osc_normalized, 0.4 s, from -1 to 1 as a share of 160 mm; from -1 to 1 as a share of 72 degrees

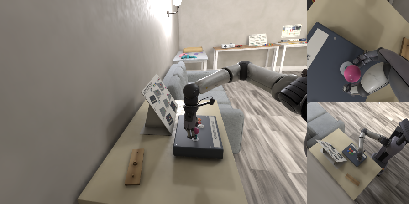R 382 -331 106, -29 -46 -84, 45 71 -54, 48, tips 10 8 104, 21 69 106, 6 69 105, -9 35 50. Base. Camera 542 379 553, 3 -93 -37, -100 0 -9

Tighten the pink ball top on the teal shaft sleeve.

[-0.003, -0.002, 0.106, 0.000, 0.000, 0.000, -0.42, 0.012, -0.009, 0.007, -0.007, 0.026, 0.001, -0.006, 0.028, 0.000, 0.007, -0.008, 0.027, 0.000, 0.000, 0.000]
